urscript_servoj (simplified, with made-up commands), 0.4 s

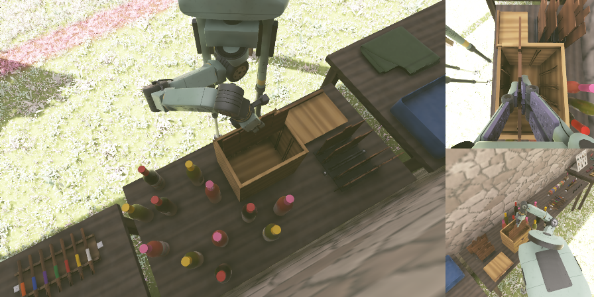R joints 48 103 -52 106 -43 105 -46, 552 121 1108, -23 33 -91, 83 56 0, 3. Torso joints 614. Base. Camera 960 98 1860, -38 -10 -92, -12 99 -6
servoj([0.8324, 1.8056, -0.9121, 1.8582, -0.7556, 1.8279, -0.8000])
rq_move(248)
set_torso([0.614])
set_base([0.000, 0.000, 0.0000])

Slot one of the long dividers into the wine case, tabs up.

servoj([0.8793, 1.7067, -1.0060, 1.9973, -0.8461, 1.7404, -0.8214])
rq_move(254)
set_base([0.000, 0.000, 0.0001])
